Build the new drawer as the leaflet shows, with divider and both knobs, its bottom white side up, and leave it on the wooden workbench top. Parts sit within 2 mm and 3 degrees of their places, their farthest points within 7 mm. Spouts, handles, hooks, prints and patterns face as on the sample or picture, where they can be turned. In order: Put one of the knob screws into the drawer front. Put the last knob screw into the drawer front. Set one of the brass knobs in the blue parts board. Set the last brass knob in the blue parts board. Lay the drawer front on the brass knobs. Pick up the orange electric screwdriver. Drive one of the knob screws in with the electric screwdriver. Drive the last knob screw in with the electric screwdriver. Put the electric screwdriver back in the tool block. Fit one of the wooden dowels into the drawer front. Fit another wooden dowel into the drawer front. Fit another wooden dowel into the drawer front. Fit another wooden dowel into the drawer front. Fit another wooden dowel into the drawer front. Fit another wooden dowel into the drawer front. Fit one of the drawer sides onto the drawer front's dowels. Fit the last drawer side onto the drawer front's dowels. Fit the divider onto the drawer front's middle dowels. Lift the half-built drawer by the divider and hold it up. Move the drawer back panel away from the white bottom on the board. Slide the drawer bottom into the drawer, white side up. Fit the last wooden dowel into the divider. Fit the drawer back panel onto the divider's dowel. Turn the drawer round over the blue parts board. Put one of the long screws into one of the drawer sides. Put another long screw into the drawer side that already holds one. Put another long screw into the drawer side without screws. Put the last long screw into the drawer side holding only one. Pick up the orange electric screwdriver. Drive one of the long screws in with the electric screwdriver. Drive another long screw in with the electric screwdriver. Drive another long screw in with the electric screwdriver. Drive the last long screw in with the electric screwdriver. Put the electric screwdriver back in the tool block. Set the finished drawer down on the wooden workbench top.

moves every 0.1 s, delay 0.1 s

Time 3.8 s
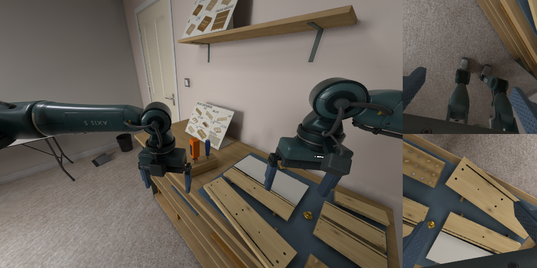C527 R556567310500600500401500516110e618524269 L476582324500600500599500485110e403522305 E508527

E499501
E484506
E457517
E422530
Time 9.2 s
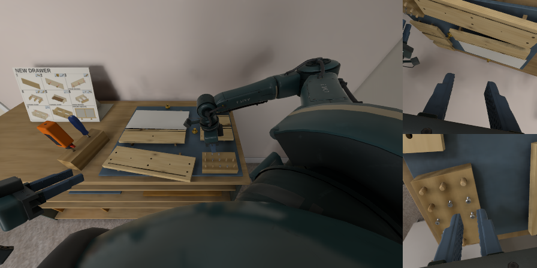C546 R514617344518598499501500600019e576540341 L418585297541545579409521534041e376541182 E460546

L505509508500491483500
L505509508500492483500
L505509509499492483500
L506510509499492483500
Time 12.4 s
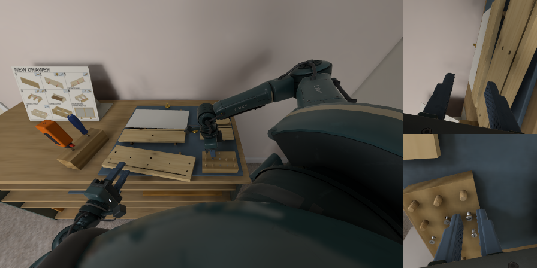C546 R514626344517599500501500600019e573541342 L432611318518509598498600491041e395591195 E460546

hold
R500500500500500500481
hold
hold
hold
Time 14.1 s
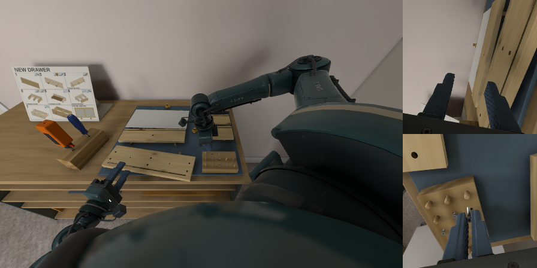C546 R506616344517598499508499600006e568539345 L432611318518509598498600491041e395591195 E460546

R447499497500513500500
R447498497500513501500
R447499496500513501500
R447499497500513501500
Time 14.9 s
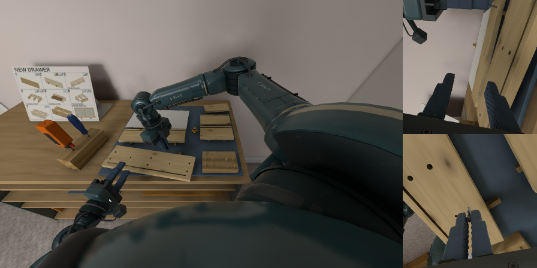C546 R461615341516598492545500589006e524541348 L432611318517509598498600491041e395591195 E460546

R448499497500513500500
R447499497500513500500
R448499497501513501500
R457502498501511501500
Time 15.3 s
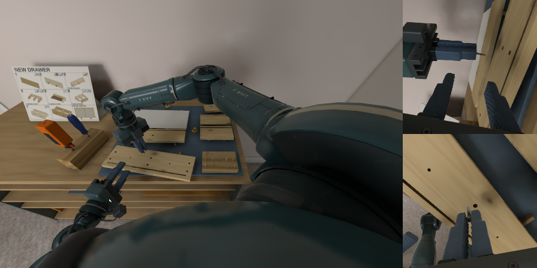C546 R438614340514598489562500578006e503544340 L432611318517509598498600491041e395591195 E460546

R467505499501508501500
R481511501
R493514502500501500500
R500510501
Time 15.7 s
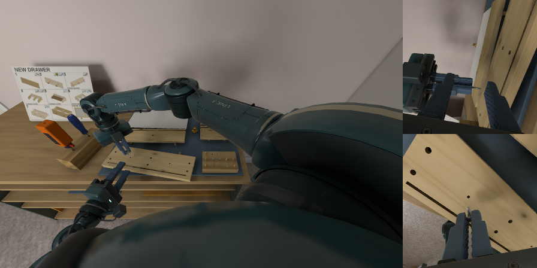C546 R423616339512599488571500570006e489547329 L432611318518509598498600491041e396591195 E460546

R501504500
hold
hold
R500502502
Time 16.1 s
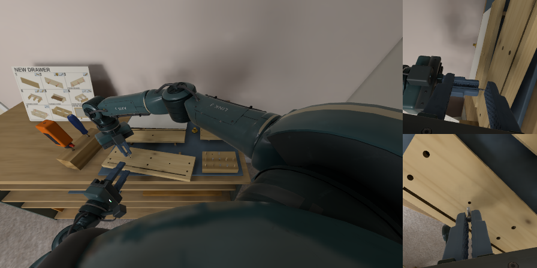C546 R423619339512599488571500570006e488549328 L432611318518509598498600491041e395591195 E460546

R500504503
R500505502
R500505500
R500503500
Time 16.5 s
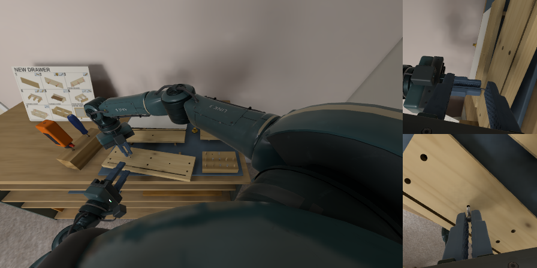C546 R423620340512598488571500570006e487550328 L432611318518509598498600491041e395591194 E460546

hold
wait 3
R500501499
hold
R500501500
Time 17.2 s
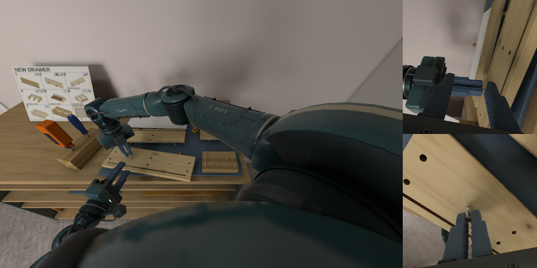C546 R423621340512599488571500570006e487550327 L432611318518509598498600491041e395591195 E460546

hold
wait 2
R500501499
R501501500
hold
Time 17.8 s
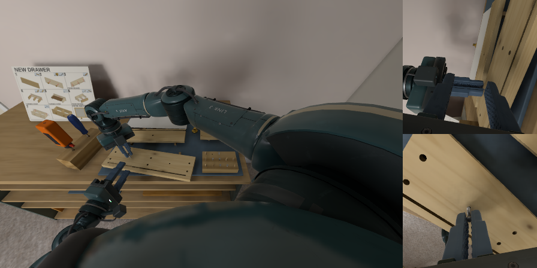C546 R423621340512599488571500570006e487550327 L432611318518509598498600491041e395591195 E460546

R500501501
R499501500
hold
hold
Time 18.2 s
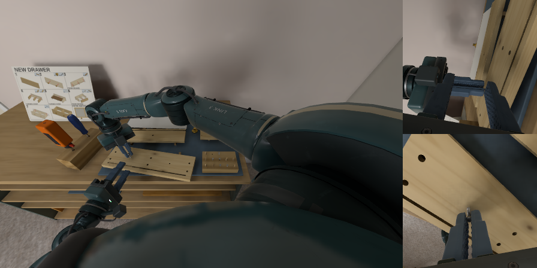C546 R423622340512598488571500570006e487551327 L432611318518509598498600491041e395591195 E460546

hold
R500504500
R500507500
R500508500
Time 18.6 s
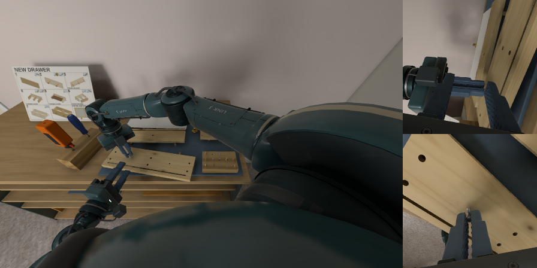C546 R423622340512599488571500570006e487551327 L432611318518509598498600491041e395591195 E460546

R500506501500500500514
R500504500
hold
hold
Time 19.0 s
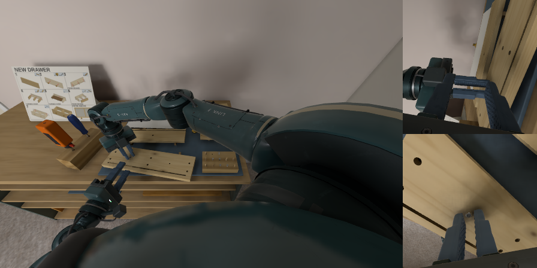C546 R423625340512598488571500570018e486552326 L432611318518509598498600491041e395591195 E460546

hold
hold
R500499500
R500494500
R500488500
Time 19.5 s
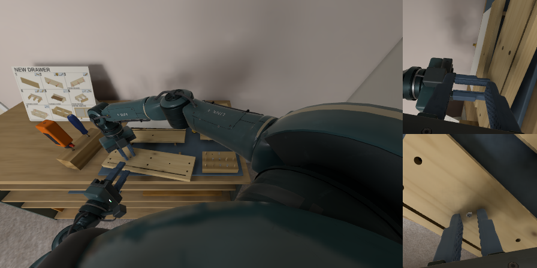C546 R423625340512598488571500570020e486552326 L432611318518509598498600491041e395591195 E460546

R500485500
R501486501
R501492500
hold
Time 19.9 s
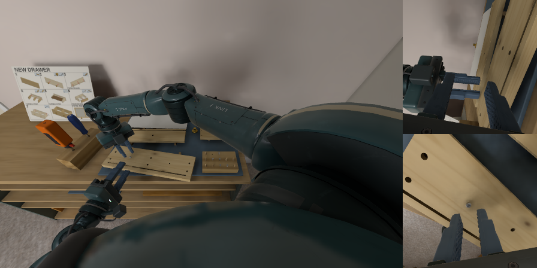C546 R423619340512599488571500570020e487549328 L432611318518509598498600491041e395591195 E460546

hold
hold
Le496496502
Le490490506
L500500500e486484510
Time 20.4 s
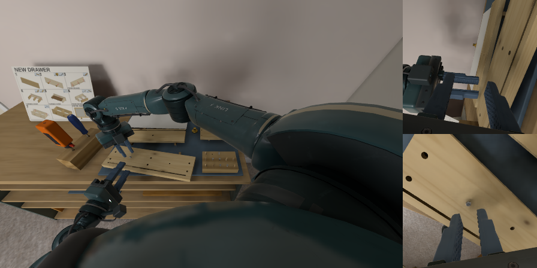C546 R423619340512598488571500570020e488549328 L432611318518509598498600491041e395590195 E460546

Le485482512
Le485481514
Le486480515
L500500501e487479516
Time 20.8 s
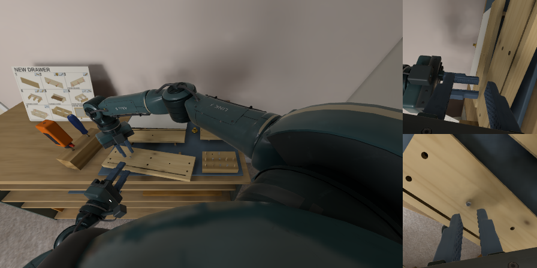C546 R423619340512598488571500570020e488549328 L432611317518509598498600492041e389583200 E460546

Le488479517
Le489478518
Le492481516
hold
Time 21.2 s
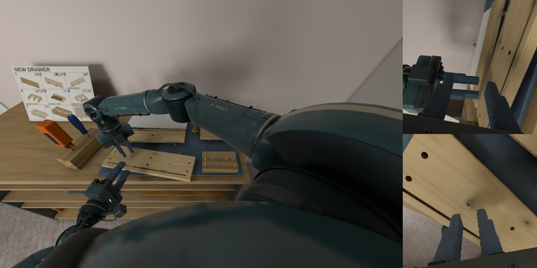C546 R423619340512598488571500570020e488549328 L432611317518509598498600492041e384574207 E460546

hold
hold
R508500501500498500500 L501506500500500499500
R519499502500496500500 L501513500
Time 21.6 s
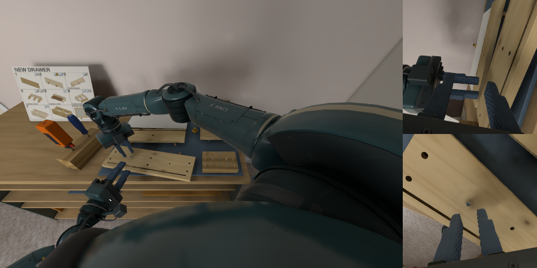C546 R423619340512598488571500570020e488549328 L432611318518509598498600492041e383571209 E460546

R534499503500493500500 L501517500
R545499502500490500500 L501519500e505508505
R551498502500488500500e548488529 L502520500
R553498502500488500500 L501519500
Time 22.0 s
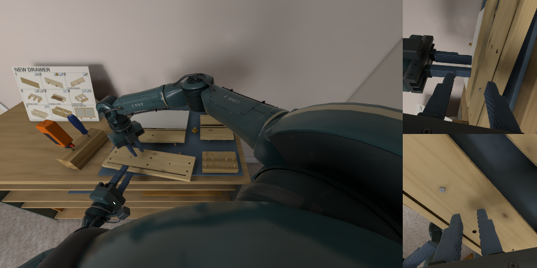C546 R436619340513599489564500577020e502547339 L432618317518508598499600492041e385575210 E460546

R555499503500488500500 L501518500500500499500
R555499503500487500500 L501516500
R554498503500487500500 L500509500
R554499503499488499500 L500503500
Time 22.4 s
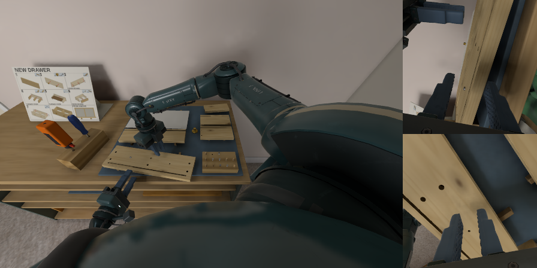C546 R459619341514599493548500588020e524543348 L433625318518508598500600492041e387579212 E460546

R554499503499488499500
R554499503500487499500
R554498503500487500500
R554499503500488500500
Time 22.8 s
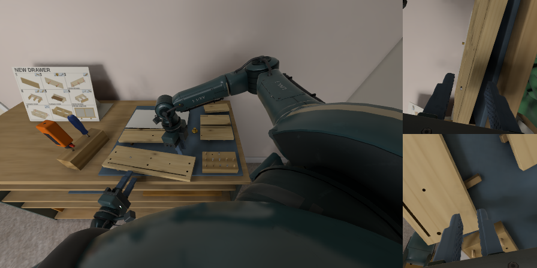C546 R483618342516599495531500595020e546541350 L433626318518508598500600492041e388579212 E460546

R553499503500488499500
R553499503500488499500
R551499503500488500500
R546500502500489500500
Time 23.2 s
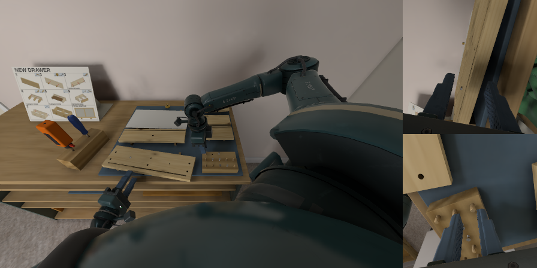C546 R506617343517599498513500599020e569540344 L433626318518508598500600492041e388579212 E460546

R531506501500493499500
R517511501500497499500
R507509501
hold
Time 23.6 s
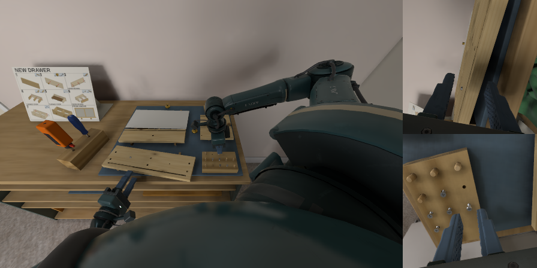C546 R521620344517599500501500600020e582540338 L433626318518508598500600492041e387579212 E460546

R500500500500500500500
hold
R499501500
R499506500
R500511500500499500500
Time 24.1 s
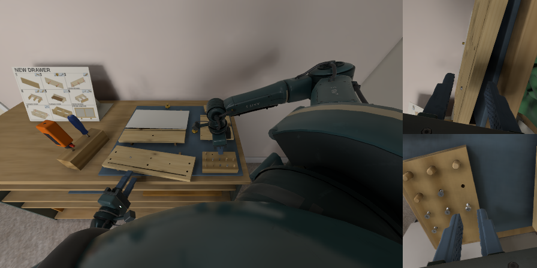C546 R521621344517599500501500600020e582540337 L433626318518508598500600492041e388579212 E460546

R500513500
R500511500
R500507500e496497503
Re497496502
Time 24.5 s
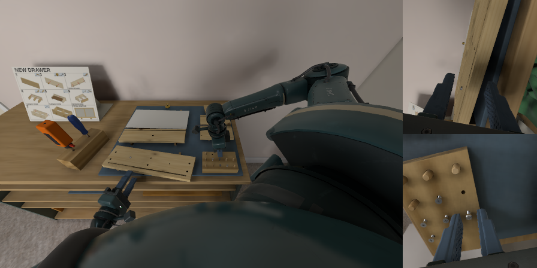C546 R521625344517599500500500600020e581541338 L433626318518508598500600492041e388579212 E460546

hold
R500500500500500500480
R500500500
hold
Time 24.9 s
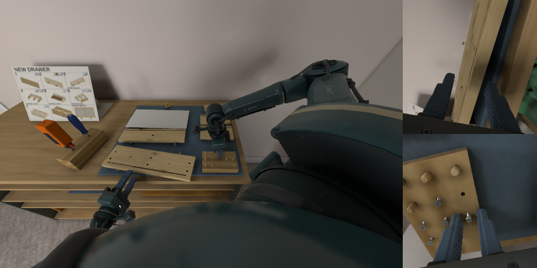C546 R521625344517599500500500600016e580540339 L433626318518508598500600492041e387579212 E460546

hold
hold
hold
R500491500
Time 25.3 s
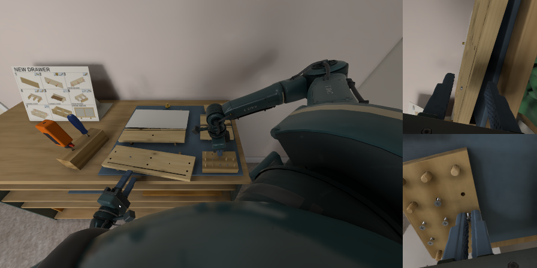C546 R521626344517599500500500600006e580540339 L433626318518508598500600492041e387579212 E460546

R499482500
R494478499
R486478497
R471485493
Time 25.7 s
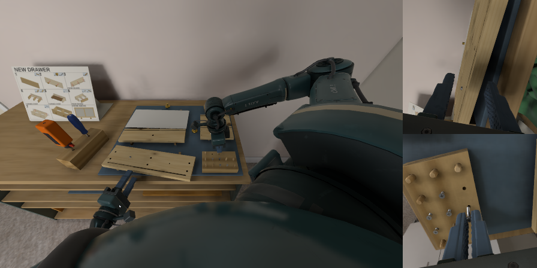C546 R519618344517599500500500600006e581539338 L433626318518508598500600492041e387579212 E460546

R457493490
R450498488
R449498487
R450498487
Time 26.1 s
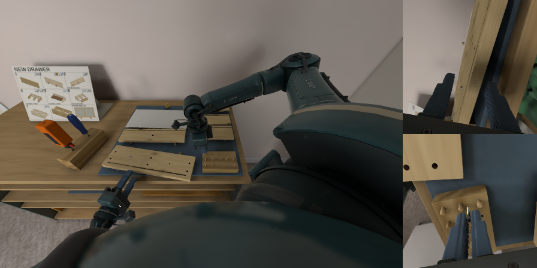C546 R501615339517598500500500600006e565538346 L433626318518508598500600492041e387579212 E460546

R450498488500500500500
R449497488e447498505
R451498489
R459501491
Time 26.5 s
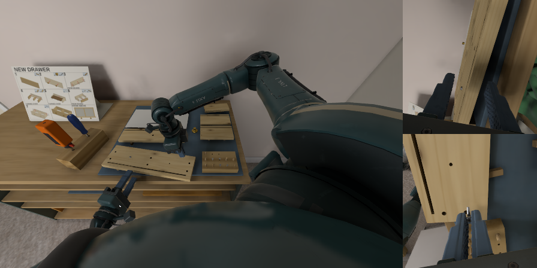C546 R479614334518598500501500600006e542538350 L433626318518508598500600492041e387579212 E460546

R469505492
R483510496
R494514499
R499510500
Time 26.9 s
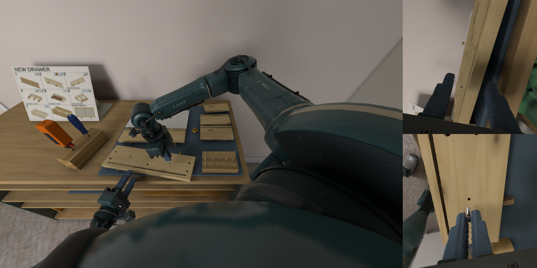C546 R467617332517598500501500600006e528540349 L433626318518508598500600492041e387579212 E460546

hold
hold
R501502502499500500500
R500504503
R500505502
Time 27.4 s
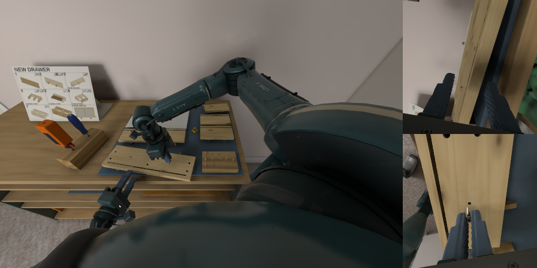C546 R467619332517598500500500600006e527542349 L433626318518508598500600492041e387579212 E460546

R500504500
R500503500
hold
hold
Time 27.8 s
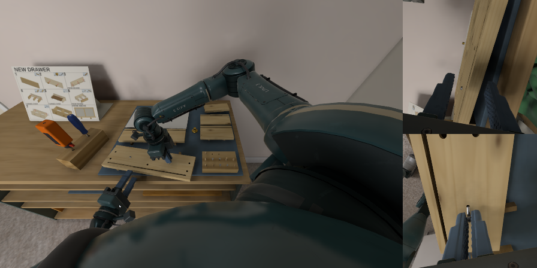C546 R467621332517598500501500600006e527542349 L433626318518508598500600492041e387579212 E460546

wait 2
R500501499
R500501500500501500500
R500501500
hold
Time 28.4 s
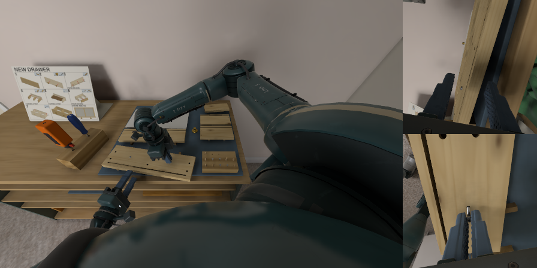C546 R467621332517598500501500600006e527543349 L433626318518508598500600492041e387579212 E460546

hold
R500501499
hold
hold
hold
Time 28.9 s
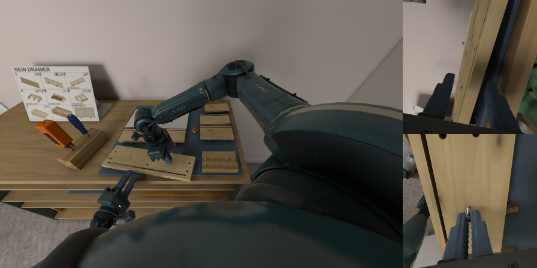C546 R467621332517598500501500600006e527543349 L433626318518508598500600492041e387579212 E460546

R500501501
R500502501
hold
hold
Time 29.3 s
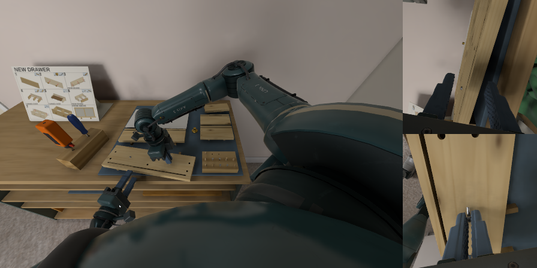C546 R467622332517598499501500600006e527543349 L433626318518508598500600492041e387579212 E460546

hold
R500503500
R500506500
R500508500
R500507500500500500514
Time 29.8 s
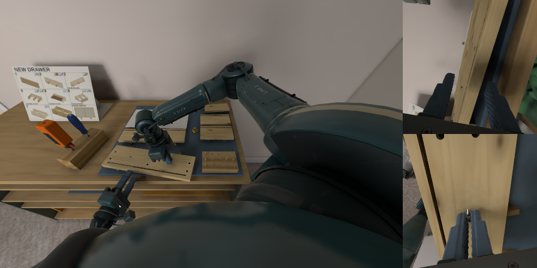C546 R467624332517598499501500600006e527544348 L433626318518508598500600492041e387579212 E460546

L499501502501500500500
L499502505501500501500
L501501508
R500499500 L501500510
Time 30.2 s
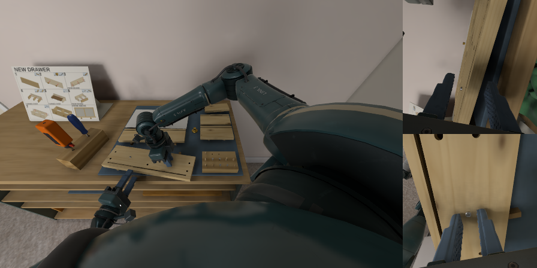C546 R467625332517598500501500600020e526545348 L433626319518507598499600493041e388579213 E460546

R500493500 L501500510
R500485500 L501500508
R500475500 L501500506
R500466500 L502500506
